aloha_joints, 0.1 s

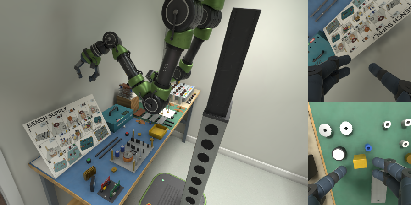R joints 23 12 64 -41 -65 -99, 487 -462 869, 0 0 -100, 0 100 0, 44, tips 0 -31 145, 12 30 146, -12 29 146. L joints -2 5 134 -31 -87 -140, 534 268 1242, 37 4 -93, 64 71 29, 31, tips 0 25 145, 12 -23 146, -12 -23 146. Torso joints 828. Base. Camera -131 866 1556, 36 -81 -46, -89 -45 9
[-0.037, 0.080, 2.335, -0.540, -1.511, -2.444, 0.24, 0.000, 0.025, 0.145, 0.012, -0.023, 0.146, -0.012, -0.023, 0.146, 0.397, 0.214, 1.116, -0.715, -1.131, -1.724, 0.35, 0.000, -0.031, 0.145, 0.012, 0.030, 0.146, -0.012, 0.029, 0.146, 0.828, 0.000, 0.000, 0.000]

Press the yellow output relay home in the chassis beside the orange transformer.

[-0.037, 0.081, 2.334, -0.540, -1.511, -2.444, 0.24, 0.000, 0.025, 0.145, 0.012, -0.023, 0.146, -0.012, -0.023, 0.146, 0.398, 0.251, 0.991, -0.733, -1.044, -1.685, 0.35, 0.000, -0.031, 0.145, 0.012, 0.030, 0.146, -0.012, 0.030, 0.146, 0.828, 0.000, 0.000, 0.000]
